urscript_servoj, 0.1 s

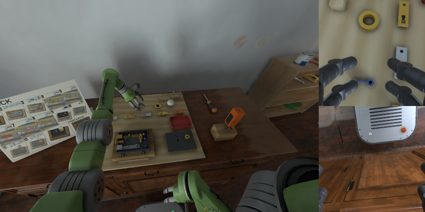R joints -38 -66 45 124 133 130 86, 181 -121 885, 0 0 -100, 9 100 0, 126, tips 18 -74 147, 18 74 147, -18 74 147, -18 -74 147. L joints -2 41 39 22 70 -119 53, 680 49 1027, 4 -50 -87, -99 -10 1, 39, tips 18 28 147, 18 -28 147, -18 -27 147, -18 28 147. Torso joints 753. Base. Camera 112 -10 1600, 68 -8 -73, -12 -99 0
servoj([-0.6548, -1.1518, 0.7868, 2.1704, 2.3240, 2.2663, 1.4934]) # right
rq_move(0) # right
set_thumb([0.018, -0.074, 0.147]) # right
set_index([0.018, 0.074, 0.147]) # right
set_middle([-0.018, 0.074, 0.147]) # right
set_ring([-0.018, -0.074, 0.147]) # right
servoj([-0.0396, 0.7095, 0.6855, 0.3839, 1.2288, -2.0798, 0.9333]) # left
rq_move(175) # left
set_thumb([0.018, 0.028, 0.147]) # left
set_index([0.018, -0.028, 0.147]) # left
set_middle([-0.018, -0.027, 0.147]) # left
set_ring([-0.018, 0.028, 0.147]) # left
set_torso([0.753])
set_base([0.000, 0.000, 0.0000])

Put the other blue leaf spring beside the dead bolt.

servoj([-0.6552, -1.1527, 0.7860, 2.1718, 2.3253, 2.2663, 1.4942]) # right
servoj([-0.0349, 0.8972, 0.4796, 0.3229, 1.2075, -2.0350, 0.7856]) # left
set_base([0.000, 0.000, -0.0001])
